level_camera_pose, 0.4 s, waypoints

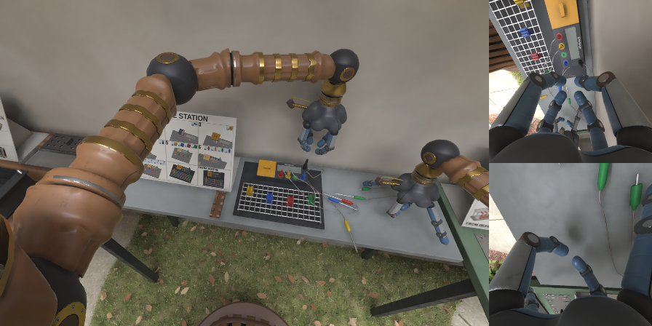R 566 740 383, 7 99 -11, 86 -1 51, 16, tips 0 -18 163, 146 0 158, 0 18 163, -146 0 157. L 245 556 545, 0 100 0, -39 0 92, 29, tips 0 24 179, 25 0 179, 0 -25 179, -25 0 179. Base. Camera 770, 0 77 64, 100 0 0
R642685346507599489586499551016t500500500i500500500m500500500r500500500 L561639386500600500461500592029t500500500i500500500m500500500r500500500 B500500500

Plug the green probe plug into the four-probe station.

R636681359505600495562501579016i499500501m500501500 L561639387500600500461500592029
